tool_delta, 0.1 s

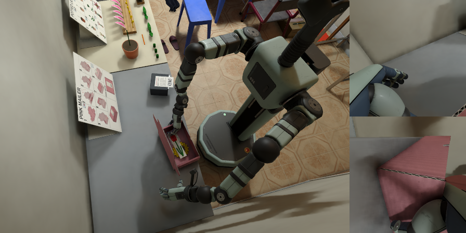R 17 1136 424, -61 76 -21, 35 3 -94, 25, tips 13 21 104, 17 58 106, 3 58 105, -10 59 102. L 25 990 94, -20 88 43, 91 1 40, 81, tips 12 11 103, 17 -89 104, 3 -90 105, -11 -90 102. Base. Camera 1161, 4 91 41, 100 -4 0

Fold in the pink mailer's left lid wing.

R507498506501500499501t500500500i500500500m500500500r500500500 L500500500500500500499t500499500i500500500m500500500r500500500 B500500500
